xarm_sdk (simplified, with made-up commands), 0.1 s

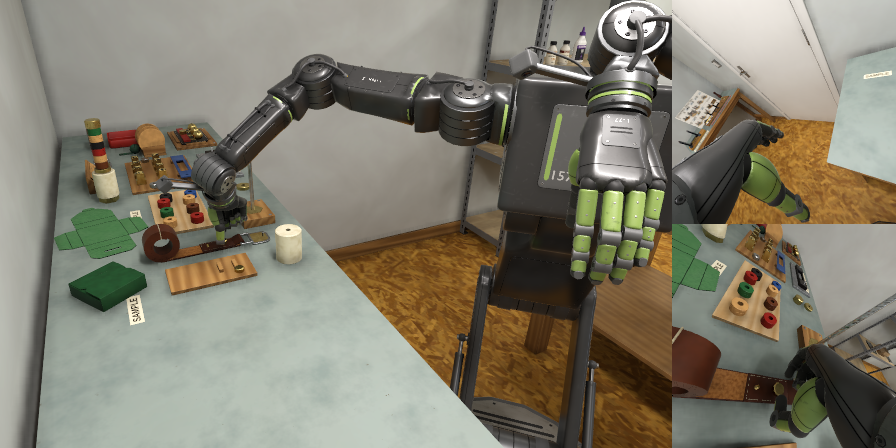R 116 -712 879, -1 0 -100, -92 -38 1, 15, tips 17 26 106, 17 68 107, 6 44 74, -10 41 65, -22 41 58. L 421 -65 1149, 0 0 -100, -100 0 0, 96, tips 15 12 123, 21 -106 124, 4 -106 125, -13 -107 122, -28 -104 102. Base. Camera 941 -174 1400, -85 -28 -45, -32 95 1
right.set_servo_cartesian([115.6, -712.4, 878.7, 179.6, 0.2, -67.6])
right.set_gripper_position(136)
right.move_thumb(16.8, 25.6, 106.2)
right.move_index(17.5, 68.3, 107.3)
right.move_middle(6.4, 43.7, 74.3)
right.move_ring(-10.2, 41.2, 64.8)
right.move_little(-22.1, 40.6, 58.2)
left.set_servo_cartesian([421.2, -65.1, 1149.3, 179.9, 0.1, -89.9])
left.set_gripper_position(850)
left.move_thumb(15.0, 12.0, 123.1)
left.move_index(21.1, -105.6, 124.2)
left.move_middle(4.0, -106.2, 125.3)
left.move_ring(-12.6, -106.9, 121.5)
left.move_little(-28.1, -104.4, 102.2)
base.move(0.0, 0.0, 0.0)

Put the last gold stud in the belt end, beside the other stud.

right.set_servo_cartesian([121.4, -707.5, 895.2, 179.6, 0.3, -63.6])
right.set_gripper_position(135)
right.move_thumb(16.9, 25.5, 106.1)
right.move_index(17.5, 68.4, 107.4)
right.move_middle(6.4, 43.7, 74.4)
right.move_ring(-10.3, 40.4, 65.2)
right.move_little(-21.2, 39.9, 58.8)
left.set_servo_cartesian([421.2, -65.4, 1149.2, 179.9, 0.1, -89.9])
base.move(-0.1, 0.2, 0.0)
